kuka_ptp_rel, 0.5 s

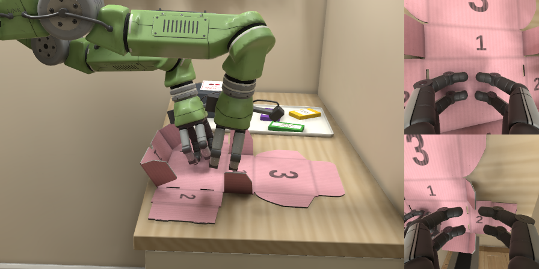R joints -1 38 47 4 48 -119 134, 625 -151 77, -13 14 -98, -4 -99 -13, 24, tips 18 -21 131, 18 19 130, -18 28 130, -18 -19 130. L joints -19 -8 61 44 32 -89 131, 579 3 11, 33 -21 -92, -10 -98 19, 12, tips 18 14 131, 18 -14 130, -18 -14 130, -18 14 130. Torso joints 711. Base. Camera 643 -1129 481, -6 94 -34, 100 7 3

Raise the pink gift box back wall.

R: PTP_REL {A1 0.02, A2 1.15, A3 -1.57, A4 0.10, A5 -0.26, A6 0.45, A7 -0.32}
R: GRIP(23.9)
R: SET_thumb({thumb_x 0.0, thumb_y 0.2, thumb_z 0.5})
R: SET_index({index_x 0.0, index_y 0.7, index_z 0.1})
R: SET_middle({middle_x 0.0, middle_y -3.0, middle_z 0.3})
R: SET_ring({ring_x 0.0, ring_y -0.7, ring_z -0.2})
L: PTP_REL {A1 0.01, A2 0.07, A3 -0.05, A4 -0.05, A5 0.01, A6 0.02, A7 -0.02}
L: GRIP(11.3)
